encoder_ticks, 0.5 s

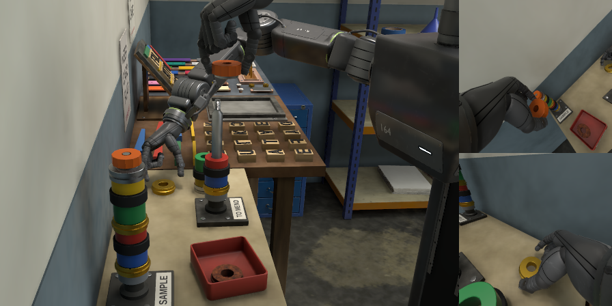R joints 105 64 -124 104 -89 19 -129, 556 -221 887, 0 59 -81, 100 0 0, 41, tips 12 2 104, 13 76 105, 6 37 62, -8 34 55, -18 33 50. L joints 136 35 -107 87 108 -71 30, 549 118 1194, 0 0 -100, -93 36 0, 20, tips 12 -17 104, 12 -61 105, 5 -37 53, -8 -36 47, -18 -35 42. Torso joints 643. Base. Camera 782 724 1346, -34 -86 -39, -93 36 3
3246,2780,637,3236,1035,2266,579,41,12,2,104,13,76,105,6,37,62,-8,34,55,-18,33,50,3593,2449,834,3033,3275,1243,2386,20,12,-17,104,12,-61,105,5,-37,53,-8,-36,47,-18,-35,42,643,0,0,2048

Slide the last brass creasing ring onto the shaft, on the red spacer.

3189,2775,660,3224,990,2243,600,29,12,11,104,13,68,105,6,37,62,-8,34,55,-17,33,50,3594,2448,835,3030,3277,1241,2384,5,13,-39,98,15,-40,99,5,-37,53,-8,-35,48,-18,-35,42,642,0,0,2048
